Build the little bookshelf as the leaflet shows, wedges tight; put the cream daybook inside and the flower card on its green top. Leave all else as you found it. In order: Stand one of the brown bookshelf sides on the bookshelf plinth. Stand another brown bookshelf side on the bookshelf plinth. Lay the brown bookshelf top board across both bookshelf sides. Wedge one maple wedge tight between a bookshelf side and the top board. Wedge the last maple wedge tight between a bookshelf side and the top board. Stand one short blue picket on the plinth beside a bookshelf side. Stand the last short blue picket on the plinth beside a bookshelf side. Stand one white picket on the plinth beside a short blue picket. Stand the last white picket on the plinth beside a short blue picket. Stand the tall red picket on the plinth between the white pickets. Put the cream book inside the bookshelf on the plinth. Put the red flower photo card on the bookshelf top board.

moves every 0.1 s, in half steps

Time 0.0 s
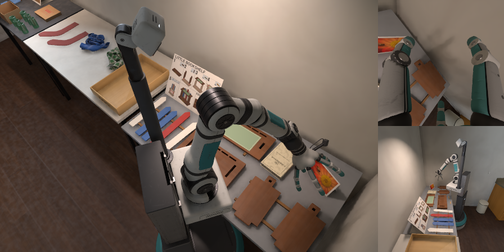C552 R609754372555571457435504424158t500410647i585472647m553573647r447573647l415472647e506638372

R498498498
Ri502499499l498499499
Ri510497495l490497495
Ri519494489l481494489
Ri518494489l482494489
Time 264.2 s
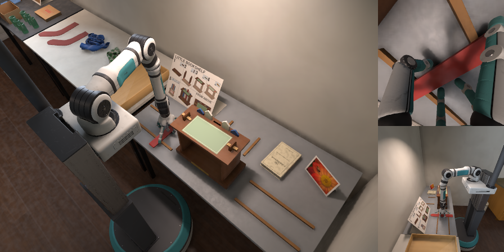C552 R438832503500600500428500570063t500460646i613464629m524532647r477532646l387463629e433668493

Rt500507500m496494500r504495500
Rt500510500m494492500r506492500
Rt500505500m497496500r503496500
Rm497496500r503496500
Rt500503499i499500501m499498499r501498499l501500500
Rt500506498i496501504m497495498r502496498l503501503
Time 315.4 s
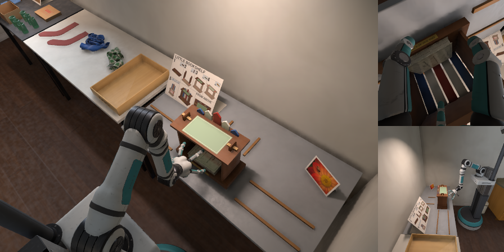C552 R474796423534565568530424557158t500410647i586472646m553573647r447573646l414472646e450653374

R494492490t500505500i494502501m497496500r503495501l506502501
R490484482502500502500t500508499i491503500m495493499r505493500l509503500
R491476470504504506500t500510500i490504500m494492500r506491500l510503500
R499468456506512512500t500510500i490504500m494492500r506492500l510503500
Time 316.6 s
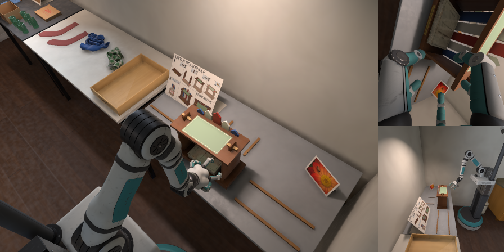C552 R498770390539574555585448510098t500438647i550484647m532544647r467545647l448483647e461625345

R597454450493554528500t500509500i489504500m493490500r507491500l511504500
R595464454491554532500t500509500i489503500m493490500r507491500l511504500
R587472460491550534500t500509500i495501500m497496500r507490500l505502500
R565482469492538524500t500510500i495501500m497496500r503495500l506502500
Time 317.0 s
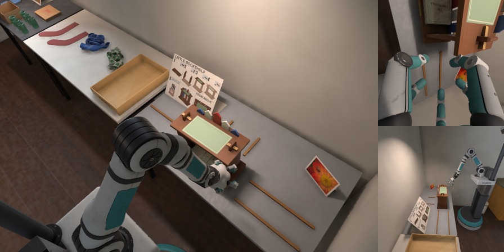C552 R518763380537586536593469478074t500449647i540487647m525534647r475535647l459487647e460618333

R538492481494526512500t500511500m498497500r503496500l504501500
R526498489494518508500t500504499i498501499m499498499r501498499l502500499
R524498488494516510500t500506498i490503497m493491497r507491497l511503497
R524498488496518510500t500502500i499500500m499499500r501499500l501500500
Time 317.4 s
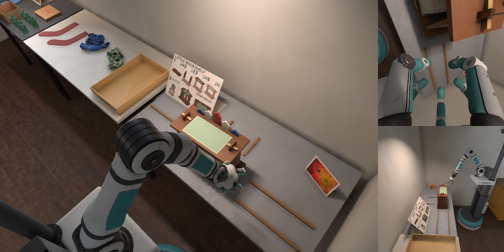C552 R524763378535590526591475466060t500458646i534489645m521529645r479529646l466489646e461618332

R524498490496518510500t500504501
R526500489494520510500t500501500i500500501m500500501r500499500l501500500
R534504487490526508500t500501500i503499500m502502500r499502500l498499500
R540510485486532508500t500501500i502500500m501501500l499500500
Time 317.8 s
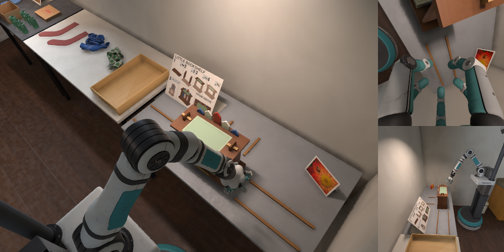C552 R530765375532594515585478452060t500460646i535488646m522530646r478530646l465488646e464620333

R542510487484536508500
R546516489482542508500
R554526489476550502500
R558534489474556499500
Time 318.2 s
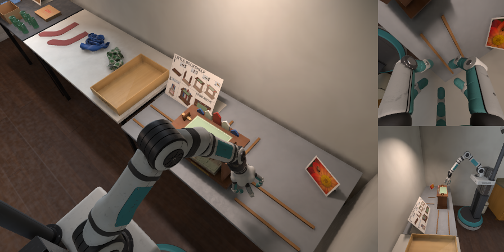C552 R541770372529595489565472429061t500461647i537488646m523531646r478532646l463488646e470629339

R556536491474556503500
R550534491478548506500
R538530493482538504500
R526520495488528502500
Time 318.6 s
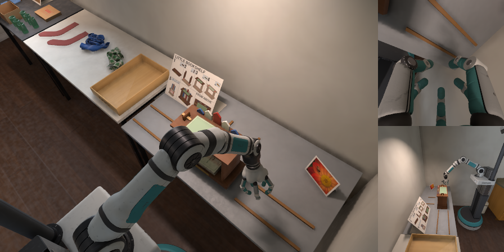C552 R551777370517593466539462416061t500461647i537488646m523531646r478532646l463488646e480647346

R516512496492518500500
R508506496494510500500
hold
hold
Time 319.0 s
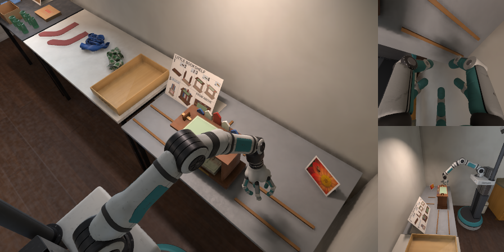C552 R553778370515591462534459415061t500461647i537488646m523531646r478532646l463488646e482653348

hold
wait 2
R500500500
hold
R500498500
